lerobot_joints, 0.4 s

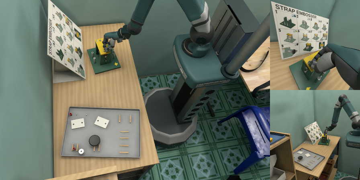R joints 26 32 135 -30 35, 498 -180 148, 31 23 -92, 60 -80 1, 0, tips 26 41 120, 17 58 124, 7 45 63. Torso joints 719. Base. Camera 581 617 1083, -17 -46 -87, -97 21 8
{"j1.pos": 26.3, "j2.pos": 31.7, "j3.pos": 135.3, "j4.pos": -29.8, "j5.pos": 34.5, "grip.pos": 0, "thumb_x.pos": 26.4, "thumb_y.pos": 40.7, "thumb_z.pos": 120.4, "index_x.pos": 17.3, "index_y.pos": 57.6, "index_z.pos": 124.1, "middle_x.pos": 6.8, "middle_y.pos": 44.6, "middle_z.pos": 62.8, "t1.pos": 719.3, "forward.pos": 0.0, "left.pos": 0.0, "turn_left.pos": 0.0}

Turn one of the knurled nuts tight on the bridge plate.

{"j1.pos": 26.7, "j2.pos": 31.1, "j3.pos": 136.1, "j4.pos": -29.7, "j5.pos": 34.3, "grip.pos": 0, "thumb_x.pos": 19.1, "thumb_y.pos": 61.6, "thumb_z.pos": 112.0, "index_x.pos": 22.3, "index_y.pos": 27.6, "index_z.pos": 108.1, "middle_x.pos": 6.8, "middle_y.pos": 44.6, "middle_z.pos": 63.2, "t1.pos": 719.4, "forward.pos": 0.2, "left.pos": 0.0, "turn_left.pos": 0.0}
